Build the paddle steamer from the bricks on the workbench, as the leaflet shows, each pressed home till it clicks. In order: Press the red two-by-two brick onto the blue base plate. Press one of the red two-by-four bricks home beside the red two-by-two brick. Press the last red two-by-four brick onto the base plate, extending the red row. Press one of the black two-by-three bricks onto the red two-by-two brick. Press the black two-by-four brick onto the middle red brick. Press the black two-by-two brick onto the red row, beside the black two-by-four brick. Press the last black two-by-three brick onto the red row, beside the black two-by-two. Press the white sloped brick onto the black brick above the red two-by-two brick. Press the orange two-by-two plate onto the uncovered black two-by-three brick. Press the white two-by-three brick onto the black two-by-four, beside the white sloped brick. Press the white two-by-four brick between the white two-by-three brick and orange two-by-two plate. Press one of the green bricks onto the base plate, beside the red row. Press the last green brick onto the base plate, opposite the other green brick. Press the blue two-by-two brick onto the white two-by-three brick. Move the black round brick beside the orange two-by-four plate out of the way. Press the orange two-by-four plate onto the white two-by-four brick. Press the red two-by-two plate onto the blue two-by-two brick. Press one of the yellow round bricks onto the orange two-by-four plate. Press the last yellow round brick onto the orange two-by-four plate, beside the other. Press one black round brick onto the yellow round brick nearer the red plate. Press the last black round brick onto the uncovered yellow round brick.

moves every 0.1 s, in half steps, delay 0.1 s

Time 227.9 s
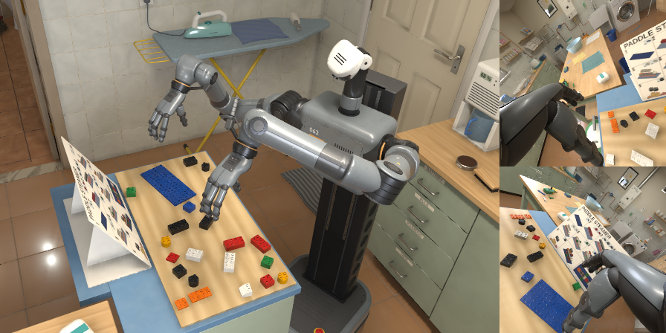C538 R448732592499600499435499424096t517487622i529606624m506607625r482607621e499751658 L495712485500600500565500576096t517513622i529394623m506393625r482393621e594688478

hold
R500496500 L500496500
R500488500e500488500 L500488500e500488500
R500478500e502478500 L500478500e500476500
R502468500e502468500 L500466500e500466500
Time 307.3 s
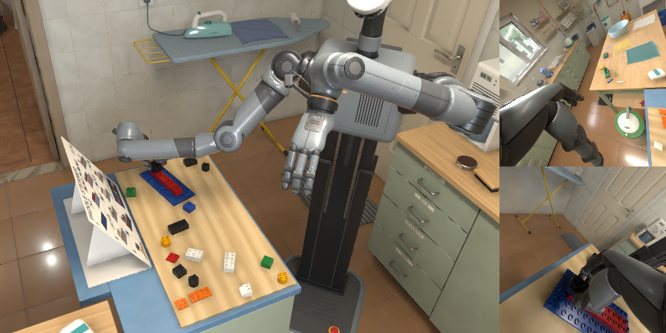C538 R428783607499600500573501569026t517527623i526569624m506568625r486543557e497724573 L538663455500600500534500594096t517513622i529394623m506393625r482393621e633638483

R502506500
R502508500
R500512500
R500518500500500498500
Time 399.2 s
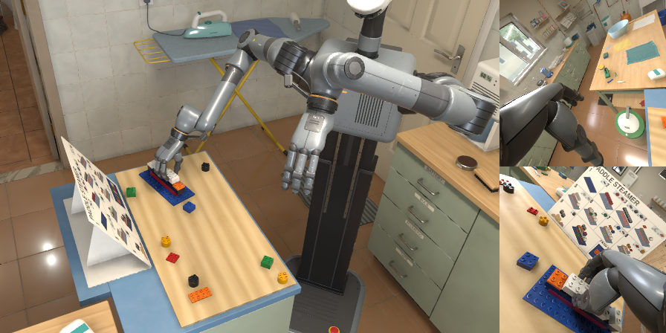C538 R444776587500600498427499431026t517525623i525567624m506567624r486543556e515684662 L538663455500600500534500594096t517513622i529394623m506393625r482393621e632638483

R500504500
R500504500
R500504500
R500506500
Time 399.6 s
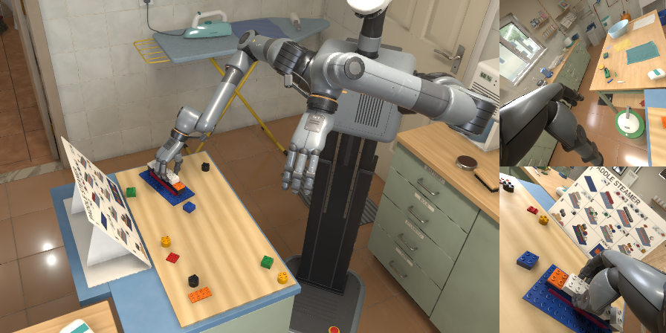C538 R444777587500600499427499431026t517525623i525567624m506567624r486543556e515685662 L538663455500600500534500594096t517513622i529394623m506393625r482393621e632638483

R500508500
R500512500
R500516500
R500522500
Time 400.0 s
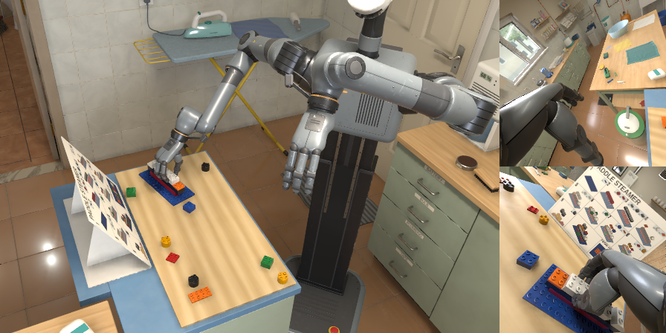C538 R444778587499600498427498431026t517525623i525567624m506566624r486543556e514686661 L538662456500600500534500594096t517513622i529394623m506393625r482393621e632638483

R500526500
R498528500502500498500
R500530500t503532488i499485495
R500534500 L493502497
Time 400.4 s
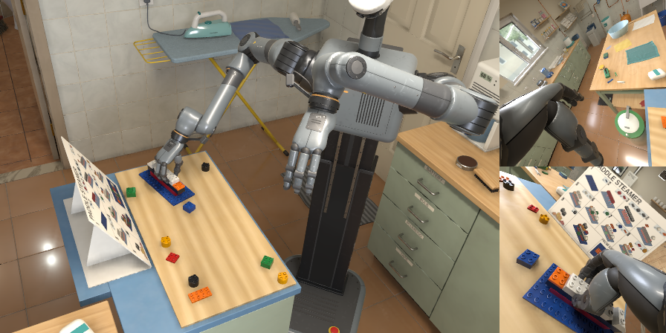C538 R444779587499600499428498431025t517524623i525566624m506566624r486543556e514687661 L539662456500600500535500594096t517513622i529394623m506393625r482393621e632638483

R500538500
R500538502
hold
hold
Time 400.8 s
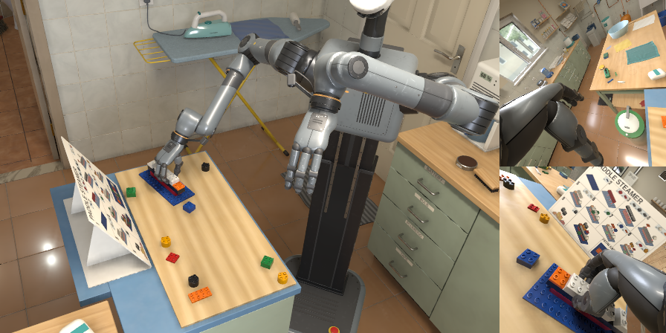C538 R444780587499600499428498431025t516523623i525565623m506565623r486543556e514688661 L539662456500600500535500594096t517513622i529394623m506393625r482393621e633638483

R501524504t503526493i499490497m500491497
R501516504t501509498i500497499m500497499
R500508502t500499500i500501500m500500499
R501500504t500499500m500501500
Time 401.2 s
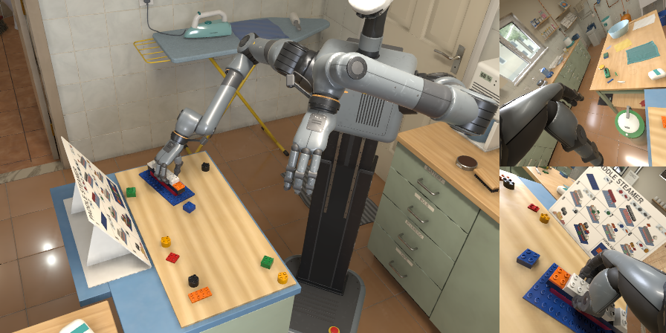C538 R444780587499600499428499431027t516522623i525566623m506565623r486543556e514688661 L539663455500600500534500594096t517513622i529394623m506393625r482393621e633638483

R501494504t500498500i500501500m500501500
R500490502t500498500i500502500m500502500 L500498502
R500484502t500495500i501506501m500506501r500499502
R502478502t501491500i501513501m500513501r500499505
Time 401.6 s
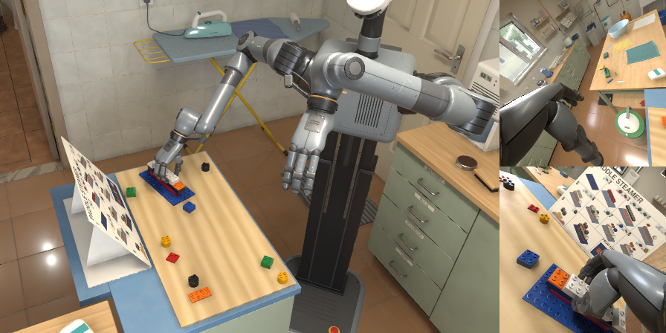C538 R444778587500600499428499431032t516519623i525568624m506568623r486543556e514686661 L538662455500600500534500594096t517513622i529394623m506393625r482393621e633638483

R503470497t501493500r500499505e508486507
R505466493m500508501r500499505e514490509
R516474482500498500500r500499505e520510506
R533486466500496500500i500501500r500499504e527532502
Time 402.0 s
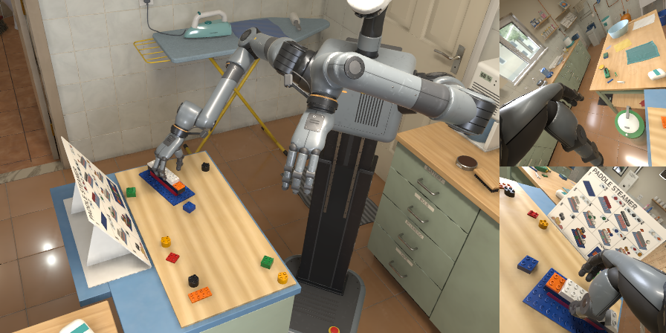C538 R445772586500600499428499431052t517512623i527580625m506580624r487542562e516683663 L538662455500600500534500594096t517513622i529394623m506393625r482393621e633638483

R552494448498492498500r500499503e540560495
R565498434498490498500e543570490
R574498426500490498500t500501501e530560485
R575498424500490498500
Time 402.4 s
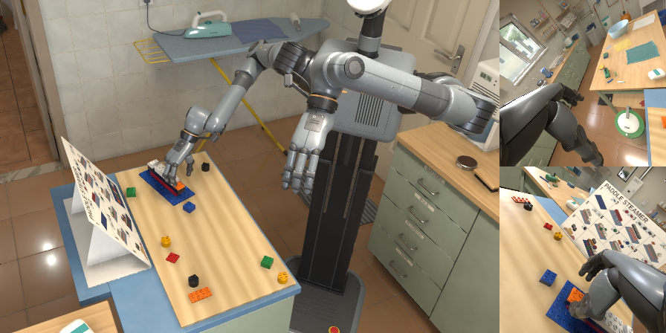C538 R456771575501600498432499427052t517512623i527580625m506580625r487540566e523694662 L538663456500600500534500594096t517513622i529394623m506393625r482393621e632638483

R575498422498490498500
R575500422498490498500
R575500424498488498500
R575498424498488498500
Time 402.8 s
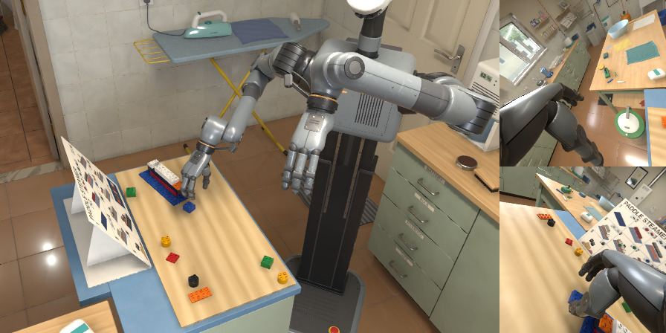C538 R473771558502600497437499422052t517513624i527580625m506580625r487540566e527704658 L538662455500600500534500594096t517513622i529394623m506393625r482393621e632638483

R575498424499490496500
R575498424499490496500
R575500424498490498500
R575500424498488498500
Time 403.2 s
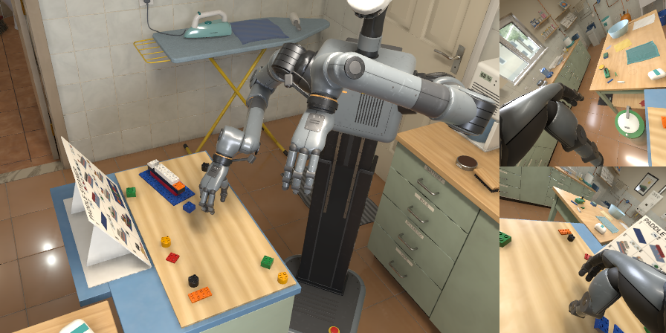C538 R489771542504600497444500417052t517513624i527580625m506580625r487540566e526715650 L538662455500600500534500594096t517513622i529394623m506393625r482393621e632638483

R576498426497488497500
R576498426499490496500
R575500424500490498500
R575500424498488498500
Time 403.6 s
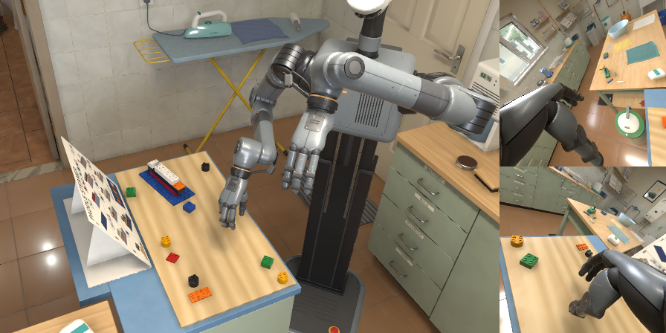C538 R506771525505600497450500413052t517513624i527580625m506580625r487540566e526725639 L538662456500600500534500594096t517513622i529394623m506393625r482393621e632638483

R574502426498488498500e495538433
R570506429499490496500e499534433
R560520439499492496500e505528441 L500500500
R549536452500494498500
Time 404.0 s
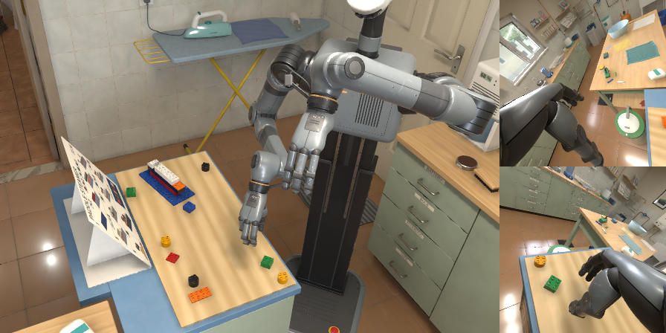C538 R521772509507600496457500410052t517513624i527580625m506580625r487540566e526734624 L538662455500600500534500594096t517513622i529394623m506393625r482393621e633638483

R535542466498496498500
R524538478498496498500
R512528491
R503518497
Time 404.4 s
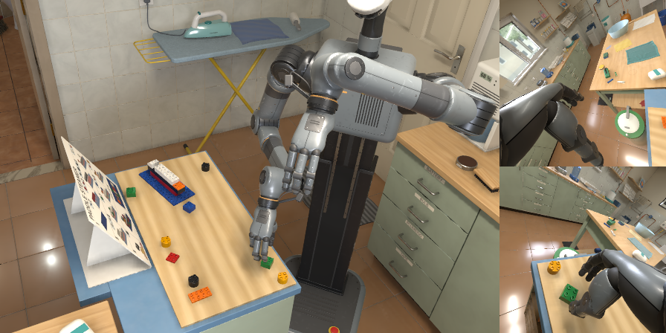C538 R528781503508600496460500408052t517513624i527580625m506580625r487540566e528737617 L538663455500600500534500594096t517513622i529394623m506393625r482393621e632638483

hold
hold
R500500500
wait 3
R500510500t500504500i500495500m500495500
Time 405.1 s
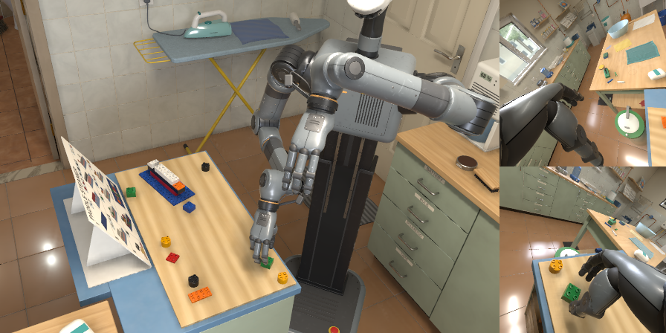C538 R528782503508600496460500408052t517513624i527580625m506581625r487540566e529737617 L538663455500600500534500594096t517513622i529394623m506393625r482393621e632638483

R500520500
R500530498t500505500i500495500m500495500
R498534498500502500500t500505500i500495500m500495500
R498528500i500495500m500495500
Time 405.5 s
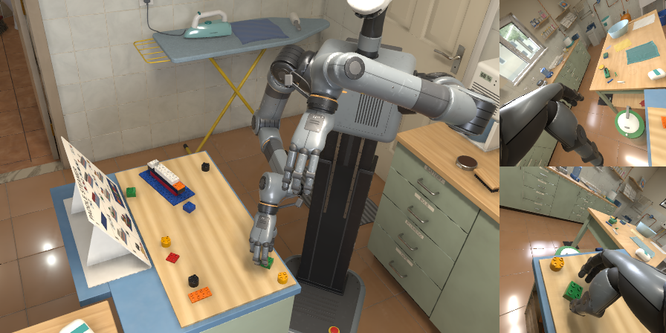C538 R528786502508600496460500408043t517516624i526576625m506576625r487540566e529738616 L538663455500600500534500594096t517513622i529394623m506393625r482393621e632638483

R500518500t500505500i500495500m500495500
R500508500t500505500i500495500m500495500
R500502500t500505500i500495500m500495500
Rt500506499i500495500m500495500
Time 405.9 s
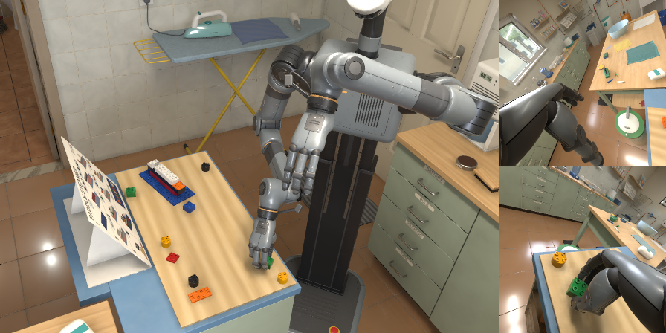C538 R528790502508600496459500409032t517522624i526570625m506570625r487540566e530738616 L538663455500600500534500594096t517513622i529394623m506393625r482393621e632638483

Rt500502499i500499500m500499500
Rt501514497i500495499m500495498r500500499
Rt502525492i499489496m500489495r500500497
Rt503533488i499484495m500485493
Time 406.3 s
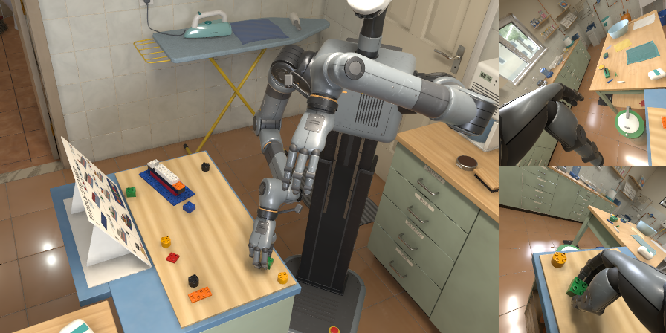C538 R528790502508600496459500409028t517523624i525568625m506568625r487540566e530738616 L538663455500600500534500594096t517513622i529394623m506393625r482393621e632638483

Rr500500497
Ri499484495m500484494r500500497
Rt504531489
Rr500500497
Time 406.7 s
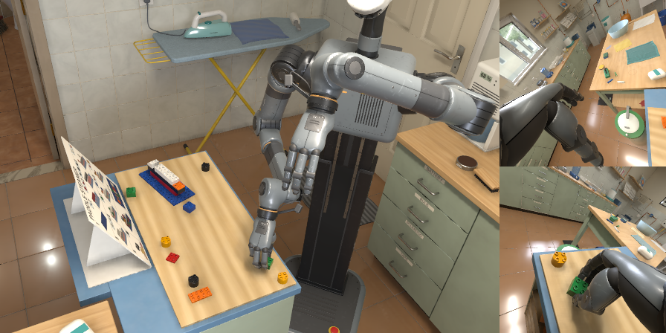C538 R528790502508600496459500409026t516526623i525568624m506568624r487540562e530738616 L538663455500600500534500594096t517513622i529394623m506393625r482393621e632638483

hold
Rr500501497
R500492500
R498482502
